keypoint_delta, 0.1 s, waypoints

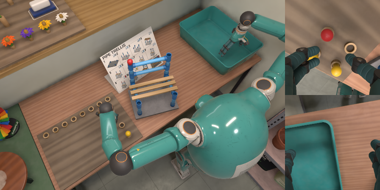R 525 995 866, 0 100 0, -88 0 -47, 126, tips 0 -75 146, 12 74 147, -12 74 147. L -206 1147 423, -1 100 0, 42 1 91, 44, tips 0 31 145, 12 -30 146, -12 -30 147. Base. Camera 2093, -2 88 48, 100 3 0

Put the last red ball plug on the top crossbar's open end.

R500499499500500501500501502 L484511496499500495502500503t500501500i500500500m500501500 B500500500
